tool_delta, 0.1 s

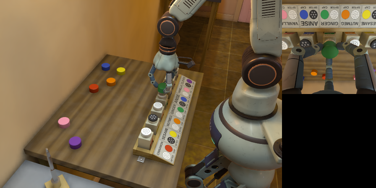R 109 592 820, 0 100 0, -74 0 -67, 36, tips 0 -24 146, 24 14 146, -23 13 146. Base. Camera 1570, 2 61 79, 100 -4 0

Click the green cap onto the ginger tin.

R500501514500500500485t500515494i481490491m520488490 B500500500
